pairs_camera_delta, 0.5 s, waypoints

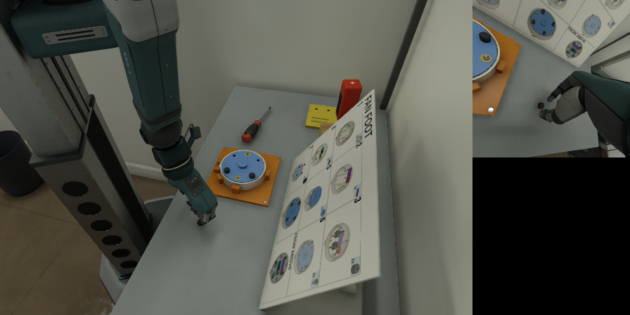R -89 130 697, -18 59 79, 70 64 -31, 11, tips 16 28 125, 15 66 125, 7 43 74. Base. Camera 632, -5 -70 -71

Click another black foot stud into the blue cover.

position x=+1 y=+4 z=+9 rotation rx=-29.9 ry=-19.5 rz=-20.7 thumb thumb_x=+0 thumb_y=+0 thumb_z=+0 index index_x=+0 index_y=+0 index_z=+0 middle middle_x=+0 middle_y=+0 middle_z=-1 | base forward=+0 left=+0 turn_left=+0.0
